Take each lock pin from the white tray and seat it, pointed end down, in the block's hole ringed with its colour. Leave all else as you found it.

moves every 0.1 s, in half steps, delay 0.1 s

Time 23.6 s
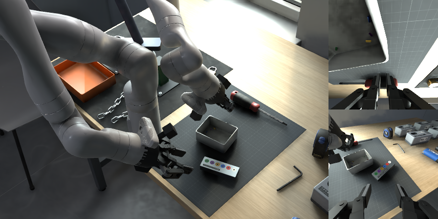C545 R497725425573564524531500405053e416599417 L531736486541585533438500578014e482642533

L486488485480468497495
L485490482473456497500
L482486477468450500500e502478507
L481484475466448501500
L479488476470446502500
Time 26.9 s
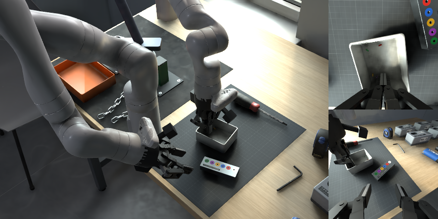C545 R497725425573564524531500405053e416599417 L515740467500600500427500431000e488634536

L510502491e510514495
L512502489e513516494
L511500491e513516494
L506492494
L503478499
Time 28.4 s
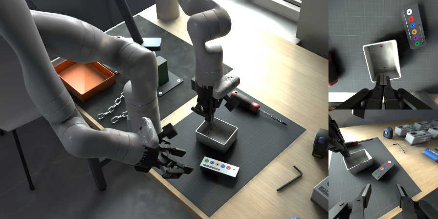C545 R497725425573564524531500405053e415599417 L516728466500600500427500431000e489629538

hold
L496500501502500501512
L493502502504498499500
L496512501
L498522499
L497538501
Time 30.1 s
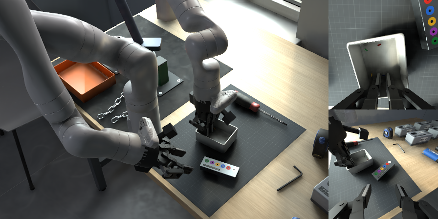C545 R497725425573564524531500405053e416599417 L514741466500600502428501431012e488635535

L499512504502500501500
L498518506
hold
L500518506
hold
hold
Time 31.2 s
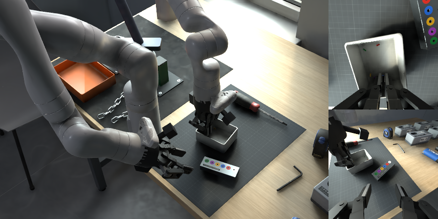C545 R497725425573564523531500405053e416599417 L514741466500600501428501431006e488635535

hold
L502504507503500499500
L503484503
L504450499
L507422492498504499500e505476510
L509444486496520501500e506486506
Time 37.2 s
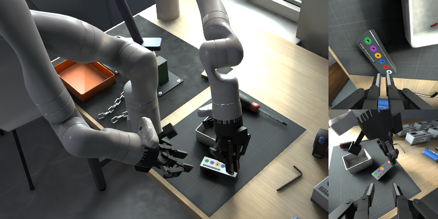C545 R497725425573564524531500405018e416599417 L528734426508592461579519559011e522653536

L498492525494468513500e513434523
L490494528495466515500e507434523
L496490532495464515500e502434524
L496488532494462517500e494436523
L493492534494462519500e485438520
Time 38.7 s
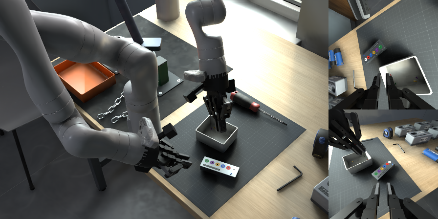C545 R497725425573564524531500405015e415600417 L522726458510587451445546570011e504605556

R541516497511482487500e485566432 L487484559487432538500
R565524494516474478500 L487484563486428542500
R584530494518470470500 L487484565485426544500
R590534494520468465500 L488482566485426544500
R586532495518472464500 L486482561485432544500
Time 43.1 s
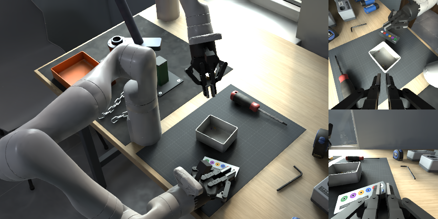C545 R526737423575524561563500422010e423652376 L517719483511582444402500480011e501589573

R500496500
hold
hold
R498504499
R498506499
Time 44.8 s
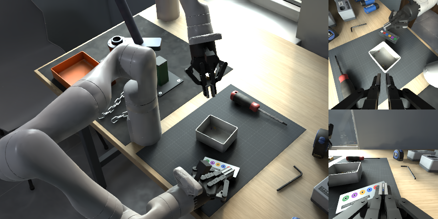C545 R525737423575524561563500422001e423652376 L517719483511582444402500480011e501589573

hold
R501494498
R500486500497500503500
R499486504488498511500
R499494508477498520500
R498498512466498531500
R496498513459496539500e576346544
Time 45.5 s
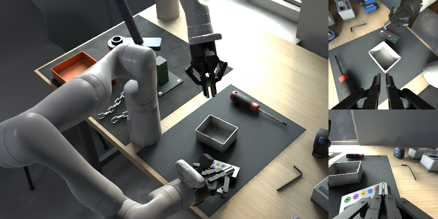C545 R525735424571539558564497423001e428634380 L517719483511582444402500480011e501589573

R496496513456494542500e599338558
R497496516454494542500e617346573
R497498516457494540500e629364581
R496500513465494535500
R496500511473494529500
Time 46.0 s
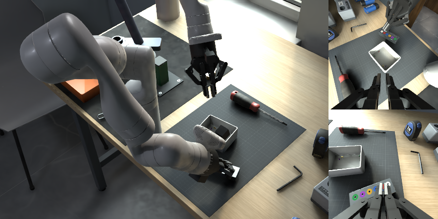C545 R525735428545581537570493429001e458597398 L517719483511582444402500480011e500589573

R499498510474494527500
R499498510477496526500
R499500508480496521500e587460574
R500502506484496518500e572472562 L500500500
R503500505486496516500e571476566
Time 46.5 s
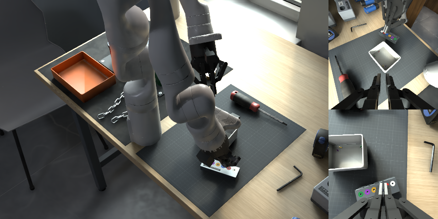C545 R524735431524595520574495433001e483583418 L517719483511582444402500480011e500589573

R500500506486496516500e571480570
R499500508485496518500e570484574
R499500508485498518500
R500502506485498518500
R500502506485496518500
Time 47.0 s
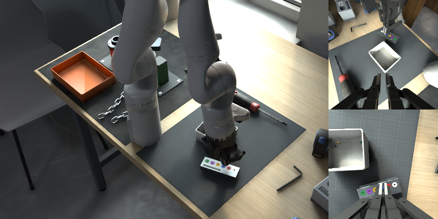C545 R524735433509599507576498436001e501580437 L517719483511582444402500480011e501589573

R498502506486496516500e553500568
hold
R500500500
R500500500499500502500
hold
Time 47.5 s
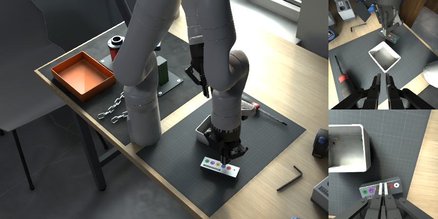C545 R524735434500600500578500437001e507579446 L517719483511582444402500480011e501589573

hold
hold
hold
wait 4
R501506498
R501512498
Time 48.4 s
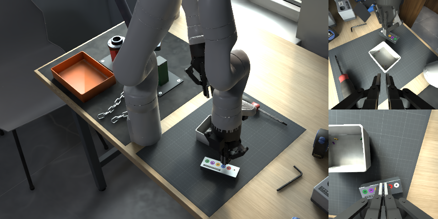C545 R524736433500600500578500437001e508580446 L517719483511582444402500480011e501589573

R501512498
R498508499
hold
hold
hold
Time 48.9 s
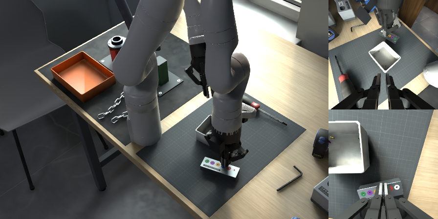C545 R524737433500600500578500437001e510581444 L517719483511582444402500480011e501589573

hold
hold
hold
R500500500500500500510
R500500500500500500505
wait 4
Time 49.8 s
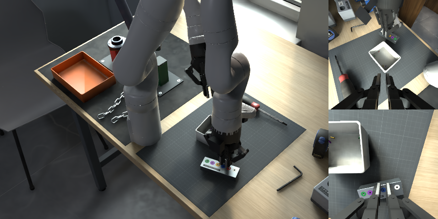C545 R524737433500600500578500437011e510581444 L517719483511582444402500480011e501589573

hold
hold
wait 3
R500494500
R498486499
R491484497504506493500
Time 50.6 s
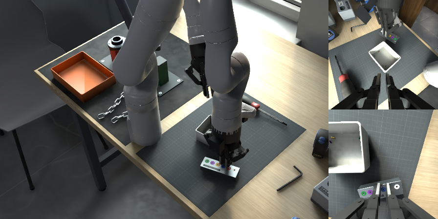C545 R524736433500600500578500437011e508580445 L517719483511582444402500480011e501589573

R482490496508512488500
R480492496509514486500
R480492496511514487500 L501502498503502499500
R481492494515514488500 L500504494507504498500
R480494496516512489500 L498504493509504499500
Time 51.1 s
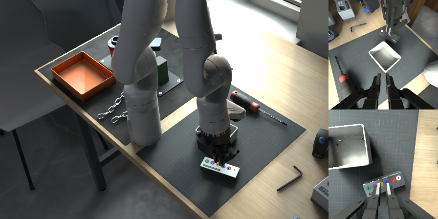C545 R519733432512599508569497428011e491578433 L518719482511583446402501482011e499590572

R482494496516512489500 L498504493507506498500
R482494496516512489500e435510455 L500504494507506498500
R485494493516512489500 L500506494509506499500
R485494495516510489500 L498504493509506499500
R482494496515512488500 L500506494509506499500
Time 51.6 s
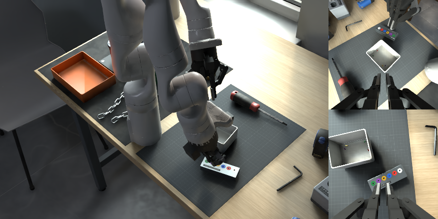C545 R515732431523595520561502421011e473580422 L517721481510587452401504487011e494591568

R480494496514514484500 L499506489513510498500e496514482
R479494495515514480500 L501510485518514498500e501520477
R479494495514514477500 L501512484518514498500e505524472
R479494495514514477500 L501512485518514498500e505526472
R479494495515514480500 L501510485518514498500e503528472
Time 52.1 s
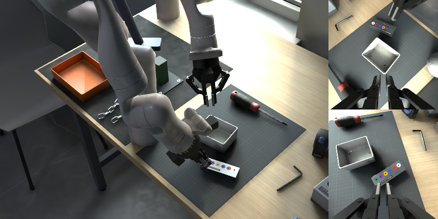C545 R509730429543586528551502414011e447587413 L517723477507593464400507500011e494597562

R479492495513516479500 L501510485520516498500e503532467
R476492496511518479500 L498514482522518499500e509540461
R474492496510520478500 L497514478523520499500e513548456
R473490493508522477500 L499516478523520501500e518558453
R472490495507520479500 L503516480523520501500e524564453
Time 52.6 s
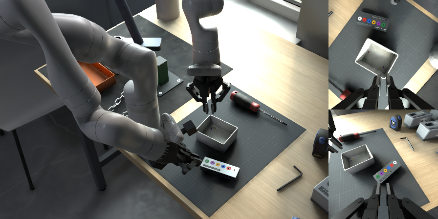C545 R502727428564572526535502406011e419598416 L517726472503598483402506519011e496608551

R472492495506520481500 L501516479523520501500
R474492496506518483500 L496516480522520503500
R480492497506514487500 L499514485518516504500
R490496499 L503508492510508501500
hold
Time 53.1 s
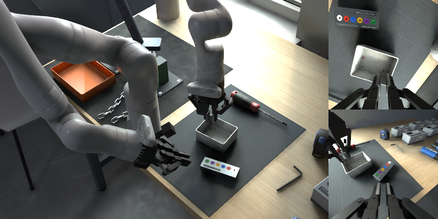C545 R496725427576562519522503403011e403605424 L517730468500600500406500534011e501625541

hold
hold
hold
hold
L502500501
hold
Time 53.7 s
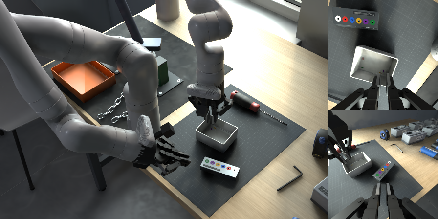C545 R496725427576562520522503403011e403605423 L517730468500600500406500534011e501625541

hold
L500498500
hold
hold
hold
hold
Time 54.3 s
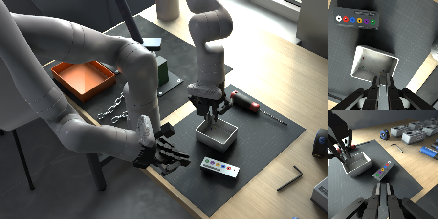C545 R496725427576562520522503403011e403605423 L517730468500600500406500534011e501625541

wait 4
L503504499500504500503
L504512499500506500503
L501532503500504500503
L494550504500502500496
L494546504
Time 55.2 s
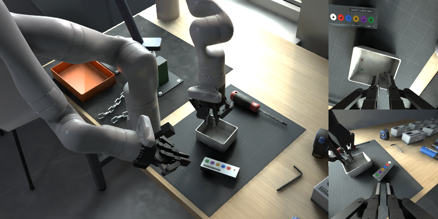C545 R496725427576562520522503403011e403605423 L517736468500600500407500537014e501628540

L497530501
L501516498
L499512502
hold
L500500500
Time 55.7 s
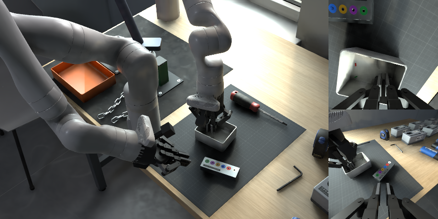C545 R496725427576562520522503403011e403605423 L517741468500600500407500537007e501629539

hold
hold
L500500500500500500503
L500500500500500500503
L500500500500500500503
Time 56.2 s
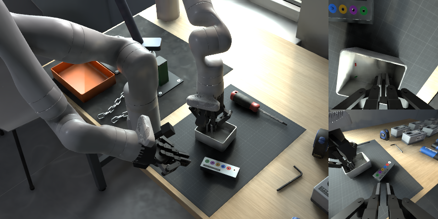C545 R496725427576562520522503403011e403605423 L517741468500600500407500537009e501629539

hold
L500500500500500500497
hold
hold
hold
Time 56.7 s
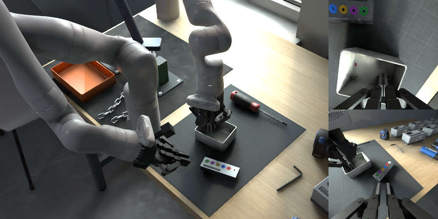C545 R496725427576562520522503403011e403605423 L517741468500600500407500537000e501629539

L500504500500500500497
hold
L499504502
hold
L499504502502512501500
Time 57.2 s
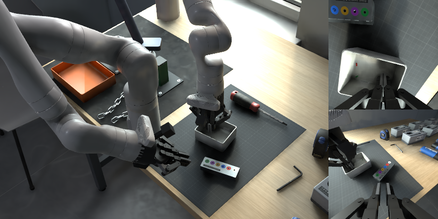C545 R496725427576562520522503403011e403605423 L517740468500600500407501537000e501629539

L497504503502534501500
L499504502500550500500
L503504499499554502500
L505504497499556502500
L505504497500556500507
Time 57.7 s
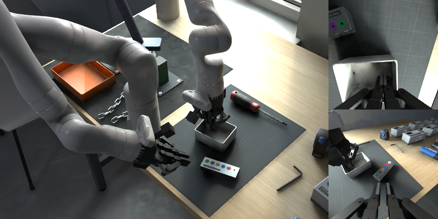C545 R496725427576562520522503403011e403605423 L517740468500600500432500573000e505630539

L503504499500558500500
L503504497500550500500e525510502
L503506499500526500500e521510501
hold
hold
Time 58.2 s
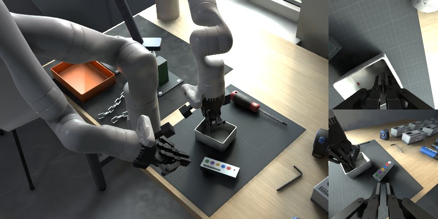C545 R496725427576562520522503403011e403605423 L517740467500600500460500592004e509631540

L500500500500500500500
hold
hold
hold
hold
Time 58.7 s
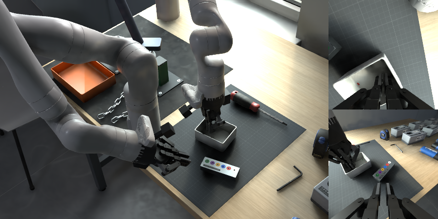C545 R496725427576562520522503403011e403605423 L517740467500600500460500592004e509631540

hold
L501502496500528500500e523510501
L504504493500554500500e542522501
L506506496500540500500e532520500
L503504499500514500500
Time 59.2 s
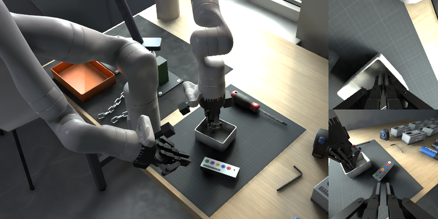C545 R496725427576562520522503403011e403605423 L518741466500600500484500599004e514633540

hold
hold
L500500500500500500506
hold
hold
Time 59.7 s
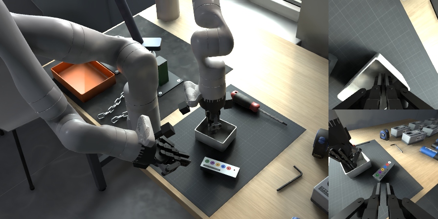C545 R496725427576562520522503403011e403605423 L518741466500600500485500599009e514634540

hold
L500498500
L500494500
L501488498500498500500
L501488498500484500500
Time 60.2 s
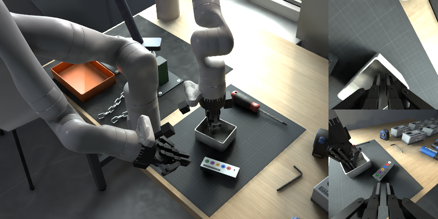C545 R496725427576562520522503403011e403605423 L518740466500600500485500599009e514633540

L501488498500466500500
L503488499500448500500e476490496
L503484499500434500500e458486494
L503484499500430500500e449488494
L503484499500428500500e450492492
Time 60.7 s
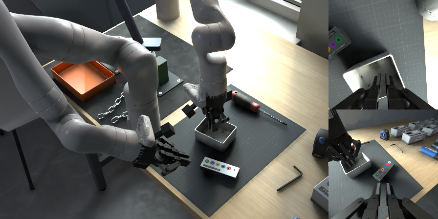C545 R496725427576562520522503403011e403605423 L518737466500600500444500583009e509631540

L505484497500428500500e450498492
L503484497500432500500e450502492
L503484497500432500500e454506491
L503486499500434500500e457510490
L504486499501436498500e459514490
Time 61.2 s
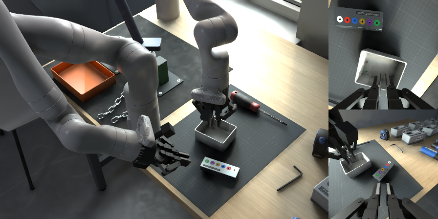C545 R496725427576562520522503403011e403605423 L519732465499600500403500523009e494631537

L504488499501438498500e465516490
L503490499500448500500
L504494501500462500500
L500496500500480500500
L500498500500494500500
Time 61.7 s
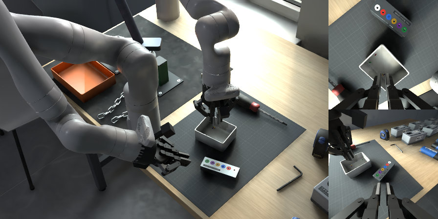C545 R496725427576562520522503403011e403605423 L520729465500600500402500481009e489633536

hold
L502500501
hold
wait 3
L493500508500474500491e480496502
L486500516500450500500e465490503
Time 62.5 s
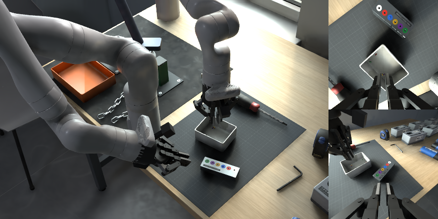C545 R496725427576562520522503403011e403605424 L520729466500600500402500478009e488633536

L481500519500442500500
L485500520501442498500
L488504517500458500500
L494504506500482500500
L503522503
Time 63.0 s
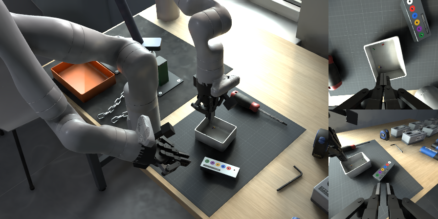C545 R496725427576562520522503403011e403605423 L516730470500600499423499436000e480629538

L503546505
L504554508
L504536501
L501520498
L497514501
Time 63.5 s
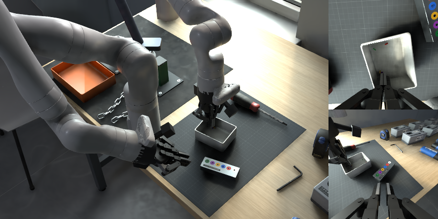C545 R496725427576562520522503403011e403605423 L517739471500600500423500436000e481634536

L501506498
L504502495
L508502488
L513502481
L516502478
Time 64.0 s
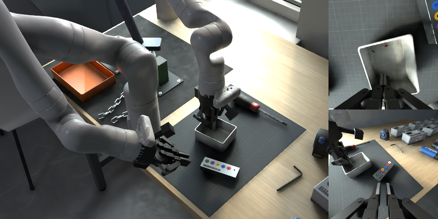C545 R496725427576562520522503403011e403605423 L518740469500600500423500436000e483636534

L518502477
L515496482
L507486492
L494458506
L482428521e469440523
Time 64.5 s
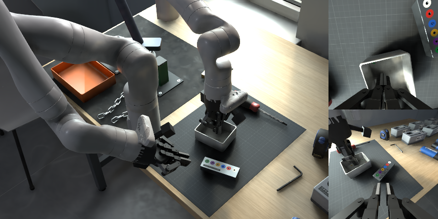C545 R496725427576562520522503403011e403605424 L521738465500600501423500436000e487638534

L482434521e470446521
L489472513
hold
hold
hold
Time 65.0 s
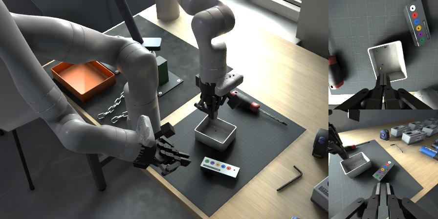C545 R496725427576562520522503403011e403605423 L518728469500600500423500436000e483631537

hold
hold
hold
L511500487497496501512
L520502477494494500500
L518510485
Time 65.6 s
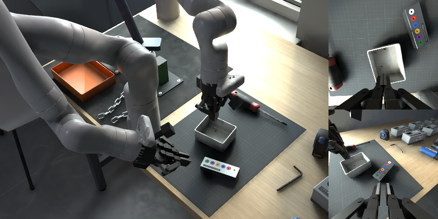C545 R496725427576562520522503403011e403605423 L521728466500600498425499434005e485632536

L504520495
L501540503
L505552504
L501548503
L502530501
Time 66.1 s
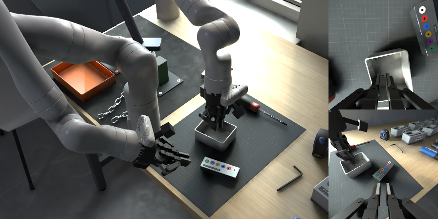C545 R496725427576562520522503403011e403605423 L522739466500600498425499434012e486637534

L500518500
L500514500
L498508499
hold
hold
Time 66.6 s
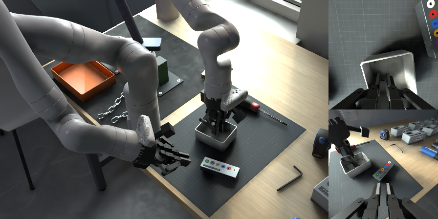C545 R496725427576562520522503403011e403605423 L522741466500600497425498434012e485637534

hold
hold
hold
L499512504
L498516506502500501500
L498518506
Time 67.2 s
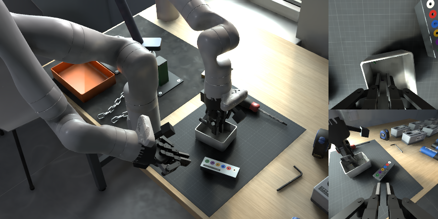C545 R496725427576562520522503403011e403605423 L522741466500600497425498434012e485637534

hold
hold
L498518506502500501495
hold
hold
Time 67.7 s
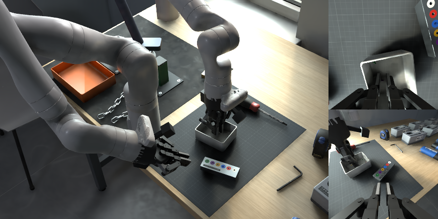C545 R496725427576562520522503403011e403605423 L522741466501600498425499434007e486638534

hold
hold
L496518505500500500497
hold
L495518503
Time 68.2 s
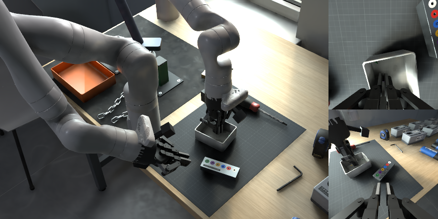C545 R496725427576562520522503403011e403605423 L522741466501600497425499434005e485637534

hold
hold
hold
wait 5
L500500500500500500500
hold
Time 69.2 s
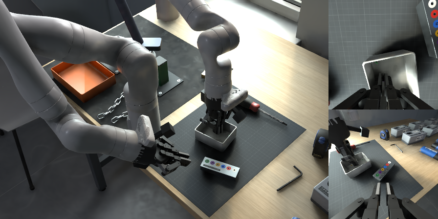C545 R496725427576562520522503403011e403605423 L522741466501600498425499434005e486638534

hold
hold
L500500500500500500500
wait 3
L500500500500500500506
hold
hold
